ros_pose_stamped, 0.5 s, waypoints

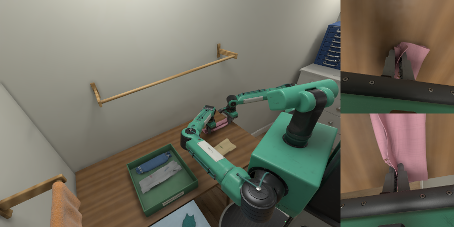R 513 -401 794, 4 -1 -100, 95 -31 4, 4. L 577 -211 795, 3 -2 -100, 95 -31 3, 9. Base. Camera 29 605 1730, 61 -52 -60, -71 -69 -13
right_pose: {position: {x: 0.5130, y: -0.4014, z: 0.7945}, orientation: {x: 0.809, y: 0.588, z: 0.014, w: 0.016}}
right_gripper: {position: 0.0037}
left_pose: {position: {x: 0.5774, y: -0.2112, z: 0.7946}, orientation: {x: 0.811, y: 0.585, z: 0.005, w: 0.016}}
left_gripper: {position: 0.0092}
base: {forward: 0.0000, left: 0.0000, turn_left: 0.000}

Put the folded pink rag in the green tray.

right_pose: {position: {x: 0.5144, y: -0.4000, z: 0.8105}, orientation: {x: 0.808, y: 0.588, z: 0.016, w: 0.012}}
right_gripper: {position: 0.0000}
left_pose: {position: {x: 0.5789, y: -0.2098, z: 0.8106}, orientation: {x: 0.811, y: 0.584, z: 0.006, w: 0.019}}
left_gripper: {position: 0.0055}
base: {forward: 0.0001, left: 0.0000, turn_left: 0.000}
